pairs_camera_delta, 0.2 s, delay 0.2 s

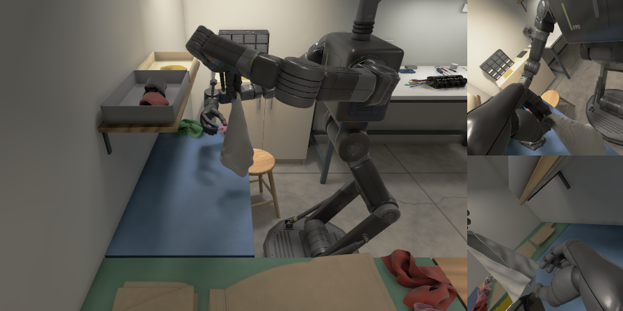R -55 -121 1156, 64 59 -50, -76 36 -54, 27, tips 15 26 124, 21 68 125, 4 68 125, -13 68 121, -27 71 110. L 3 -205 965, 14 80 58, -46 57 -68, 0, tips 15 -43 123, 21 -55 126, 4 -54 125, -13 -49 122, -28 -51 109. Base. Camera 1538, 0 -84 -55

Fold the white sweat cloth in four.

R: position x=+2 y=-1 z=+0 rotation rx=+0.0 ry=-1.1 rz=-0.8 grip=+1 thumb thumb_x=+0 thumb_y=+0 thumb_z=+0 index index_x=+0 index_y=+0 index_z=+0 middle middle_x=+0 middle_y=+0 middle_z=+0 ring ring_x=+0 ring_y=+0 ring_z=+0 little little_x=+0 little_y=+1 little_z=+0 | L: position x=-1 y=+1 z=-1 rotation rx=-0.4 ry=+2.6 rz=+1.7 thumb thumb_x=+1 thumb_y=-11 thumb_z=-4 index index_x=-1 index_y=+9 index_z=-3 middle middle_x=+0 middle_y=+1 middle_z=-1 ring ring_x=+0 ring_y=+0 ring_z=+0 little little_x=+0 little_y=+0 little_z=+0
